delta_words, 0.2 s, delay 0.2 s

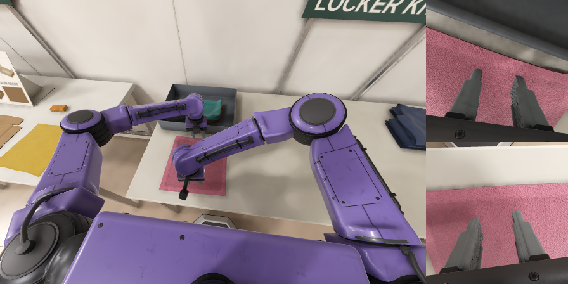R -79 602 191, 1 100 0, -100 1 -4, 40. L -74 603 426, 0 100 -1, 100 0 4, 39. Base. Head 7 57. Camera 1485, 0 84 54, 100 0 0

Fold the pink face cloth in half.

R left 15 down 21 near 7 cw 9 L right 8 down 21 cw 9 B500500500 E500500
